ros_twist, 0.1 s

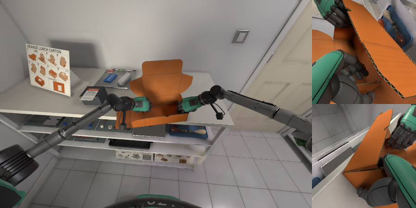R 542 -135 922, 38 10 -92, -25 97 0, 3, tips 15 41 124, 22 60 124, 4 60 124, -13 59 121, -28 63 109. L 534 107 940, 56 10 -82, -20 98 -1, 32, tips 15 -23 124, 21 -70 125, 4 -70 125, -12 -71 121, -28 -73 109. Base. Head 3 43. Camera 93 5 1426, 71 4 -70, 6 -100 0

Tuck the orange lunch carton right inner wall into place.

right_twist: {linear: {x: 0.000, y: 0.000, z: 0.000}, angular: {x: 0.00, y: 0.00, z: 0.00}}
right_gripper: {position: 0.000}
right_thumb: {thumb_x: 0.000, thumb_y: 0.000, thumb_z: 0.000}
right_index: {index_x: 0.000, index_y: 0.000, index_z: 0.000}
right_middle: {middle_x: 0.000, middle_y: 0.000, middle_z: 0.000}
right_ring: {ring_x: 0.000, ring_y: 0.000, ring_z: 0.000}
right_little: {little_x: 0.000, little_y: 0.000, little_z: 0.000}
left_twist: {linear: {x: -0.115, y: -0.026, z: 0.164}, angular: {x: 0.00, y: 0.00, z: 0.00}}
left_gripper: {position: 0.032}
left_thumb: {thumb_x: 0.000, thumb_y: 0.000, thumb_z: 0.000}
left_index: {index_x: 0.000, index_y: 0.000, index_z: 0.000}
left_middle: {middle_x: 0.000, middle_y: 0.000, middle_z: 0.000}
left_ring: {ring_x: 0.000, ring_y: 0.000, ring_z: 0.000}
left_little: {little_x: 0.000, little_y: 0.000, little_z: 0.000}
cmd_vel: {linear: {x: 0.000, y: 0.000}, angular: {z: 0.00}}
head: {pan: 0.00, tilt: 0.00}
